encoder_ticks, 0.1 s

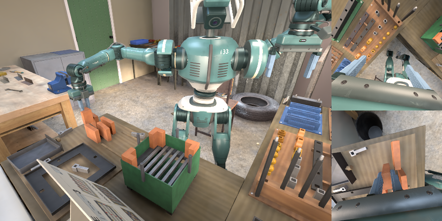R joints 83 115 -91 98 -88 82 -78, 214 -627 142, 0 0 -100, -87 49 0, 21. L joints -13 134 40 114 -43 89 -136, 340 241 395, 0 0 -100, 0 -100 0, 110. Torso joints 423. Base. Camera 972 -78 574, -87 -14 -48, -14 99 -2
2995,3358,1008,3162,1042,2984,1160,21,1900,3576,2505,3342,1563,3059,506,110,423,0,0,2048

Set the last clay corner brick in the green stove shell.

3008,3352,1097,3190,1051,3082,1227,0,1900,3576,2505,3339,1563,3061,505,110,422,0,0,2048
